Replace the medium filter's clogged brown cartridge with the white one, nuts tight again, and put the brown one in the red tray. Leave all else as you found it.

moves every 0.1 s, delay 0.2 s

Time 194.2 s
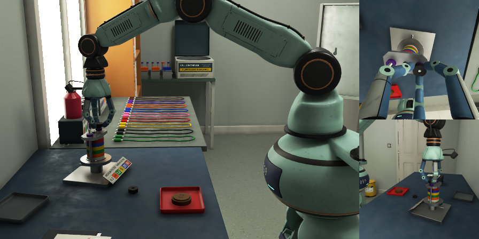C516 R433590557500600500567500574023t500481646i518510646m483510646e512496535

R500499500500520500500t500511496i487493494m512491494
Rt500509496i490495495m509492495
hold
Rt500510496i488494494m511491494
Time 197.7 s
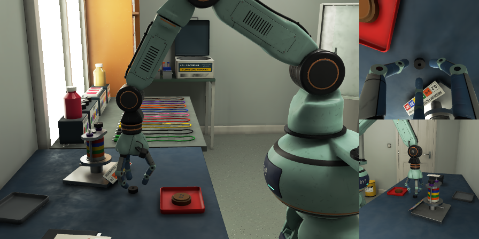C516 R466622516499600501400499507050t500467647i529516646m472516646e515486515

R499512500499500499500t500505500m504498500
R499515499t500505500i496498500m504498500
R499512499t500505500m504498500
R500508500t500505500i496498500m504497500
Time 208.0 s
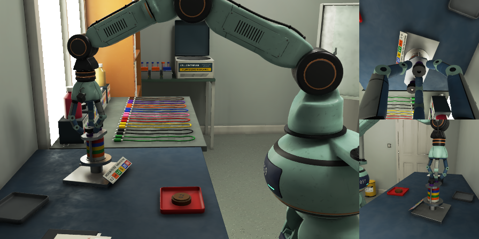C516 R429589540500600500407500535035t500475646i522513647m478513647e510496526

R500500500500444499500
R500500500500444499500
R500500500499444499500
R500500500499446499500
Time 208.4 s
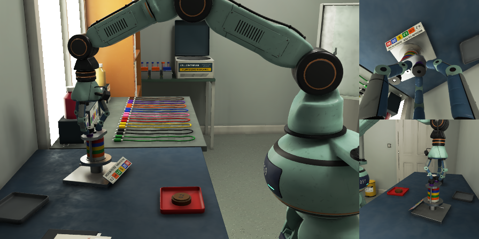C516 R430589540500600501410501455035t500475646i522513647m478513647e510496526

R500500500500446500500
R500500500500444500500
R500500500500444500500
R500500500500445499500
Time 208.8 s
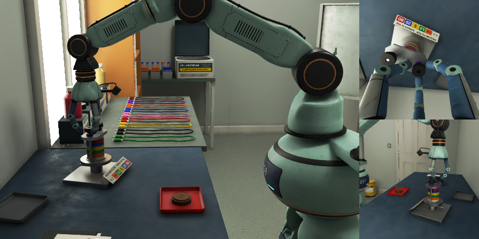C516 R429589540500600500473500404035t500475646i522513647m478513647e510496527

R500500500500445499500
R500500500500445500500
R500500500499447500500
R500500500500463500500
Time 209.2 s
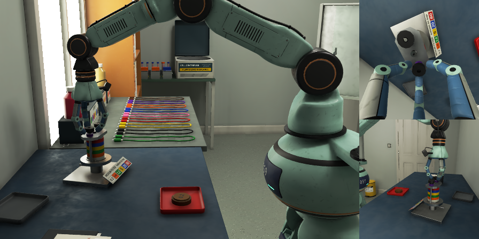C516 R429589540501600500555500416035t500475646i522513647m478513647e510496526

R500500500500484500500
hold
hold
hold
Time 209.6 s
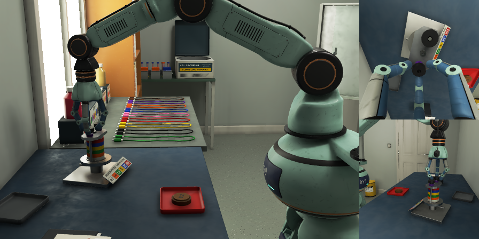C516 R429589540500600500590500456035t500475646i522513647m478513647e510496526

hold
hold
R500501500
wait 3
Rt500504501i495497500m505497500
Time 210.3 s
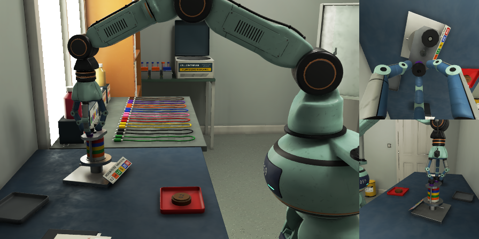C516 R429589540500600500590500456035t500475646i522513647m478513647e510496527

hold
Rt500504501i495497500m505497500
Rt500506500i495497500m505497500
Rt500504499i499500499m501500499
Rt500506497i493496496m507496496
Rt500510495i487493493m513492493
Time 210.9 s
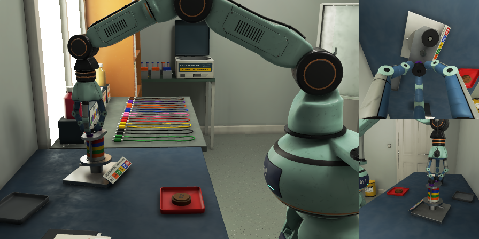C516 R429589540500600500590500456026t500479648i518510648m482510648e510496527

Rt500514493i482490490m518489490
R500500500500509500500i483490491m517490491
R500499500500530500500
R500499500500548500500
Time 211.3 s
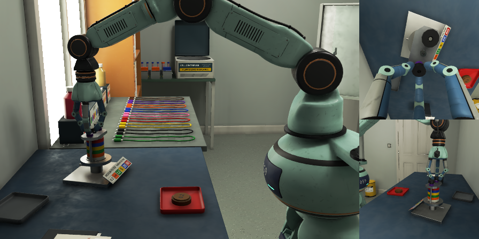C516 R429589540500600500590500456023t500480647i517510646m483510646e510496527

R500500500501555500500
R500499500501556500500
R500499500500556501500
R500500500500556501500
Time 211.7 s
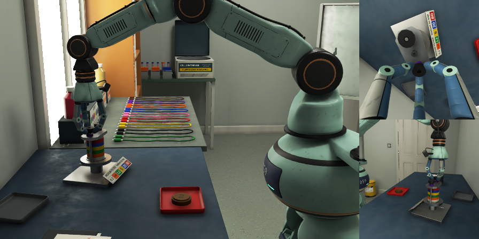C516 R429589540501600501538500407023t500480646i517510646m484510646e510496526

R500499500500555500500
R500499500500556500500
R500500500500555501500
R501500500501554501500
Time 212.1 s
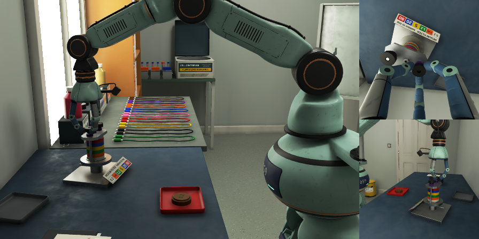C516 R429589540500600500456500410023t500480646i517510646m484510646e510496527

R501499500500556500500
R500499500500555500500
R500500500500556500500
R501500500500557501500
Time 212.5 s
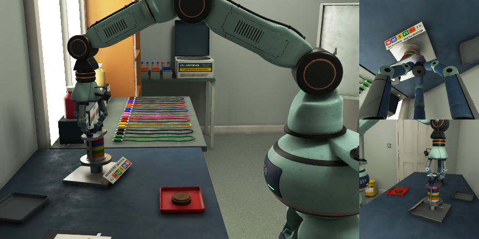C516 R429589541500600500404500472023t500480646i517510646m484510646e510496527

R501499500500555501500m515489491
R500499500500555500500
R500500500500556500500
R501500500501556500500
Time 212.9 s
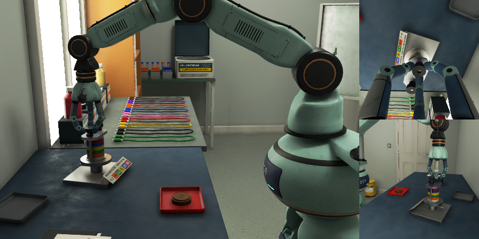C516 R429589541500600500415500553023t500480646i517510646m484510646e510496527

R501499499501556500500
R500500499500556501500
R500500499500556501500
R500499499500556500500
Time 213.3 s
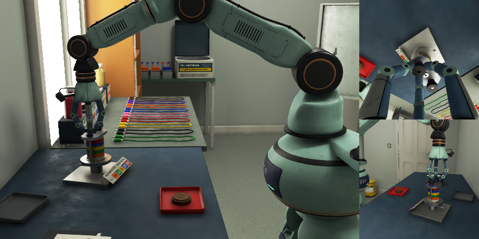C516 R429590541501600500483500599023t500480646i517510646m483510646e510496527

R500500499501556500500
R500500499501556501500
R500499499500555501500
R500499500500552501500
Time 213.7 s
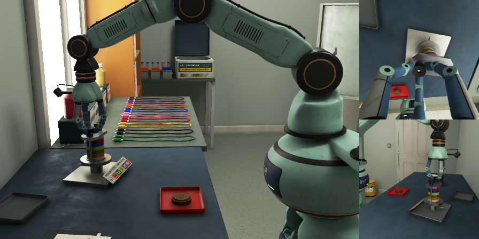C516 R430590540501600500562499578023t500481646i517510646m483510646e510496527

R500500500500542500500
R500499500500530500500
R500499500500515500500
hold
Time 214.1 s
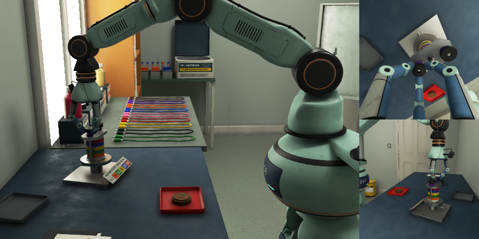C516 R430590540500600500598500520023t500480646i517510646m484510646e510496527

hold
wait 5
R500499500500499500500t500508497i490494495m510493495
R500499500500497500500t500501499i498499499m502499499
R500499500500497500500t500498500i502501500m499501500
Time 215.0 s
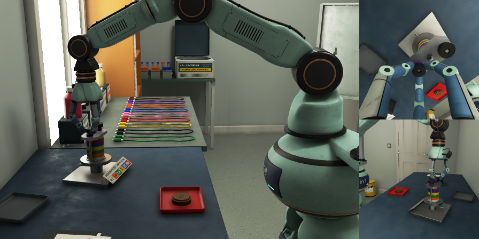C516 R430590540500600500599500512023t500480646i517510646m483510646e510496527

R500499500500496500500t500496500i503502500m497502500
R500499500500487500500t500496500i504502500m496502500
R500500500500476500500
R500500500500462500500
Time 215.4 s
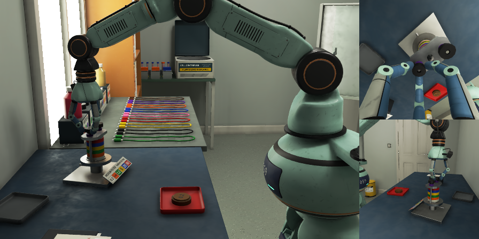C516 R430589540500600500599500517028t500478647i519511647m482511647e510496527

R500500500500451499500t500499500
R500500500500446499500i501500500m499501500
R500500500500445500500
R500499500499445500500
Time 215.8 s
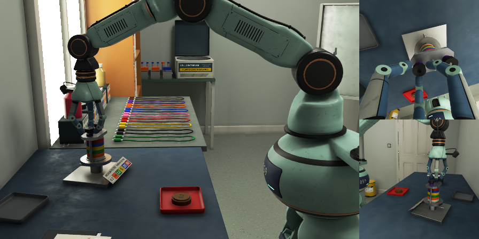C516 R430589540500600500576499565034t500475647i522513647m478512647e510496527

R500499500499445499500
R500500501500445499500
R500500500500444500500
R500500500500444500500
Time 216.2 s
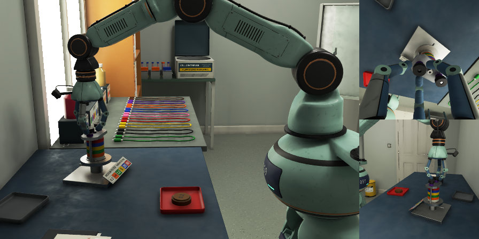C516 R429589540500600500503500600035t500474647i522513647m478513647e510496527

R500500500500444499500
R500500500500445499500
R500500500499445499500
R500500500499445499500
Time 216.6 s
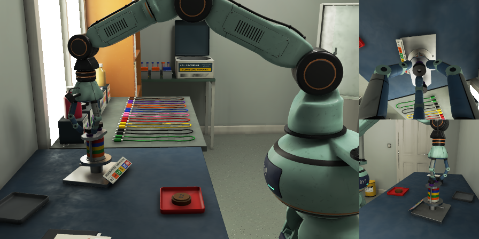C516 R430589540500600501427500568036t500474647i522513647m478513647e510496526

R500500500500445500500
R500500500500445500500
R500500500500445499500
R500500500500445499500
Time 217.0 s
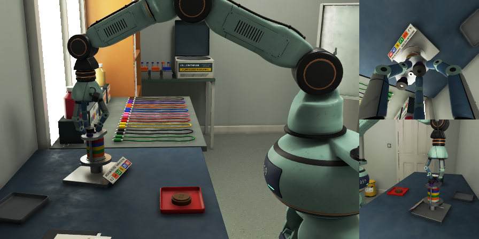C516 R429589540500600500400500501036t500474647i522513647m478513647e510496527

R500500500500445500500
R500500500499444500500
R500500500500444499500
R499500500500445499500
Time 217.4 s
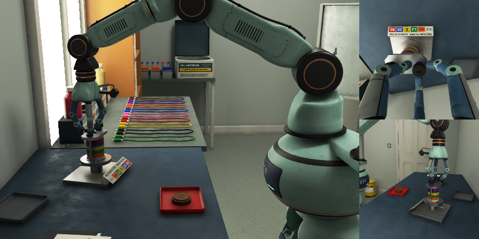C516 R430589540500600501439500421036t500474647i522513647m478513647e510495527

R500500499500444499500
R500500500500444500500
R500500500500444500500
R500500500500446499500
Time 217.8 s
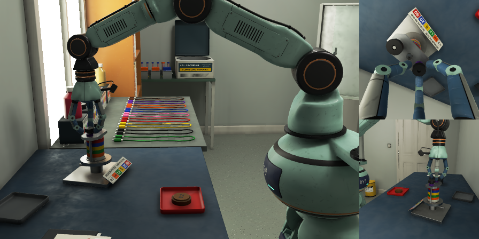C516 R429589540501600500518500402036t500474647i522513647m478513647e510496527

R500500500500448499500
R500500500499468500500
R500500500499489500500
R500500500500498500500
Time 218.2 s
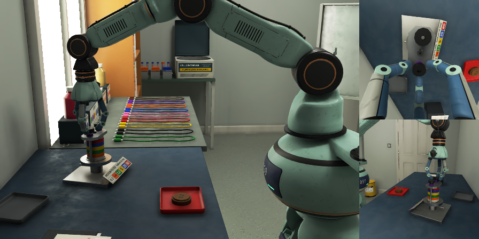C516 R429589540501600501579500439036t500474647i522513647m478513647e510496526

R500500500
Rt500505500i496498500m505497500
hold
Rt500505500i496497500
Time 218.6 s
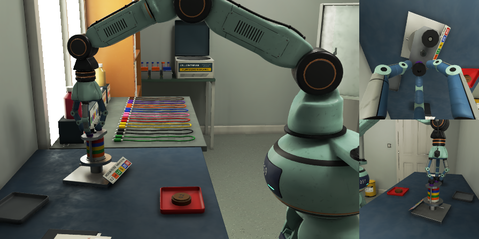C516 R429589540500600500590500456036t500474647i522513647m478513647e510496527

Rt500505500i495497500m505497500
Rt500501500i499500500m505497500
Rt500505498i494497497m506496497
Rt500510495i488493493m512493493
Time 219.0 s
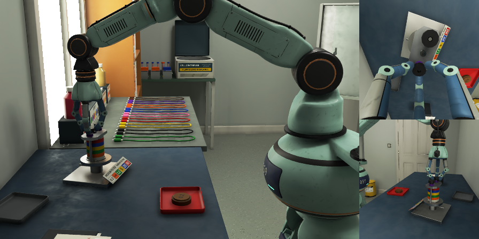C516 R429589540500600500589500455027t500479647i519511647m482511647e510496527

Ri487493493
R500500500500504500500i488493494
R500499500500523500500i489493495
R500499500500544500500
R500500501500554501500
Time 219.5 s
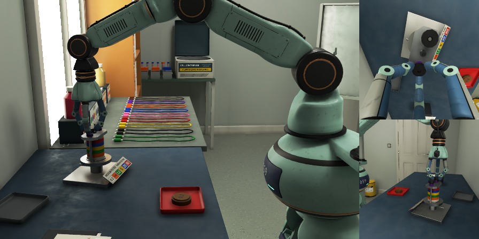C516 R429589540500600500588500453024t500480646i518510646m484510647e510496527

R501500501501556501500i487493494m511492494
R501499501501556500500t500510495i486492493m512490493
R500500500500555500500t500512495i485492492m514489492
R501500500500555501500t500512494i484491492m515489491
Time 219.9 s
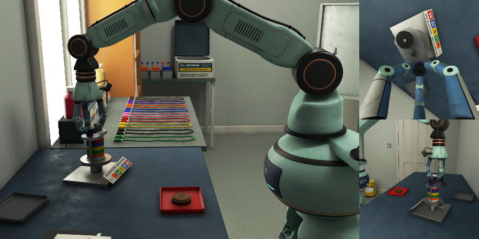C516 R429589540500600500533500406024t500481646i518510646m484511646e510496527

R501499501500556501500
R501499501500556500500i485491492
R501499500500555500500
R501499500500555500500
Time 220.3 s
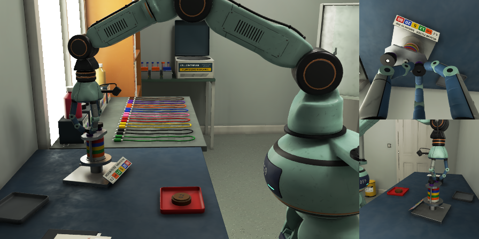C516 R429589540500600500452500412023t500481646i517510646m484510646e510495527

R501499500500555500500
R501499500501555500500
R501499500501555501500
R501500500500555501500
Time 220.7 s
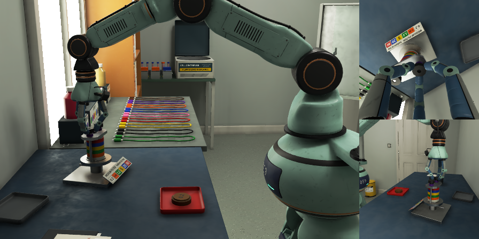C516 R429589540500600500403500477023t500481646i517511646m484510646e510496527

R501499500500556500500
R501499500500556500500
R501500499500556501500
R501499499500556501500
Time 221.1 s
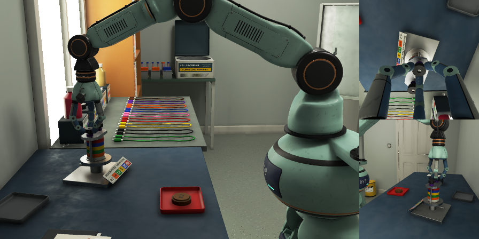C516 R429589541500600500418500557023t500481646i517510646m484510646e510496527

R501499499500555500500
R500499499501555500500
R500499499501555500500
R500499499500555501500
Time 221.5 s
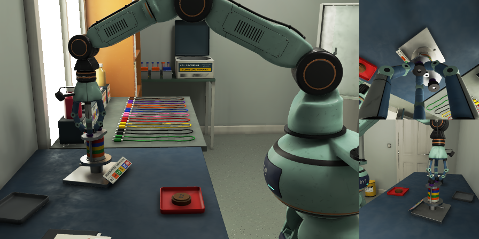C516 R430589540500600500488500599023t500481646i518510646m484510646e510495527

R500500500500555501500
R500499500500556500500
R500499500500554500500
R500500500500544500500i484491492m513488492
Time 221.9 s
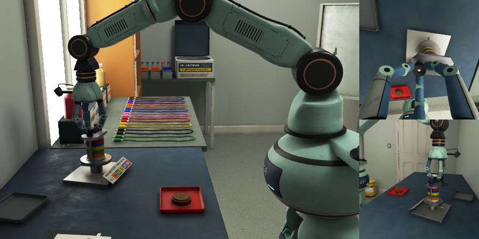C516 R430589540500600500558500582023t500481646i518510646m484510646e510496527

R500499500501534500500
R500499500501519500500t500510496i487492493m511489493
R500499500500506500500t500509497i490494495m509492495
hold
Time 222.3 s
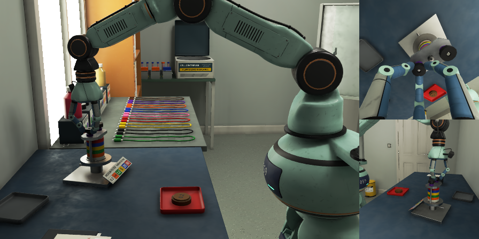C516 R430589540501600500598499518023t500480646i517510646m484510646e510496527

hold
R500500500500499500500t500505498i495497498m505496497
R500500500500498500500t500500499i499500500m501500500
R500500500500497500500t500498500i502501500m498501500
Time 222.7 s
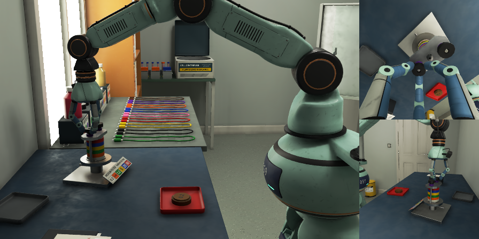C516 R430589540501600500599499512024t500480647i518510646m483509646e510496527

R500500500500495500500t500496500i503502500m497502500
R500500500500487500500t500496500i503502500m497502500
R500500500500476500500
R500500500500463500500m497501500
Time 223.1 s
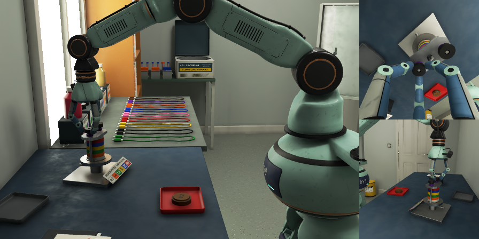C516 R430589540500600500599500516027t500478646i519511647m482511647e510496527

R500500500500452500500i501500500m498501500
R500500500500446499500i501500500
R500500500500445499500
R500500500499445499500
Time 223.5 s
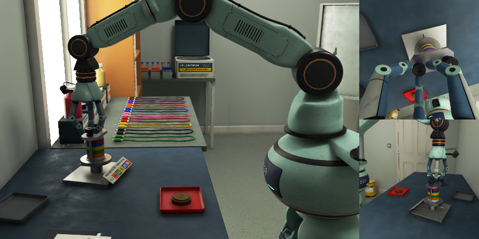C516 R430589540500600501576500565034t500475646i522513647m478512647e510495527

R500500500499445499500
R500500500499444500500
R500500500500444500500
R500500500500445500500
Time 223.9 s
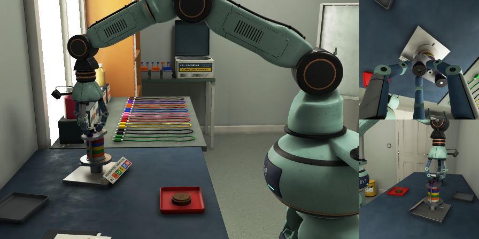C516 R430589540501600500503500600035t500475646i522513647m478513647e510496527

R500500500500444499500
R500500500500445499500
R500500500500444499500
R500500500499444500500
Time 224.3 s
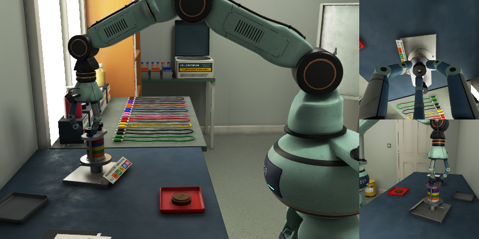C516 R430589540500600501427500569035t500475646i522513647m478513647e510496527

R500500500499445500500
R500500500500445499500
R500500500500445499500
R500500500500445500500
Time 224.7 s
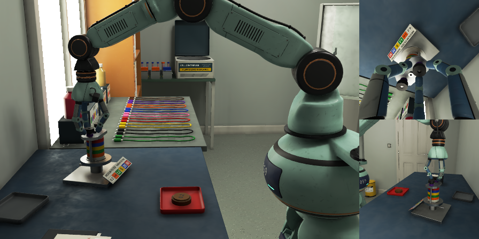C516 R430589540500600500400500492035t500475646i522513647m478513647e510495527

R500500500500444500500
R500500500500445499500
R500500500500444499500
R500500500500445500500
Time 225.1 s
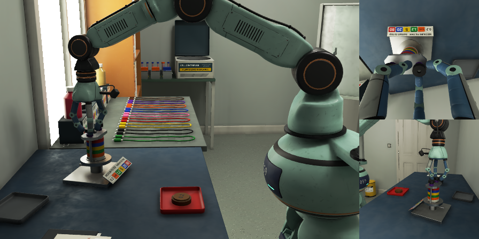C516 R430589540500600500431500427035t500475646i522513647m478513647e510495527

R500500500500445500500
R500500500500445499500
R500500500500444499500
R500500500499444500500
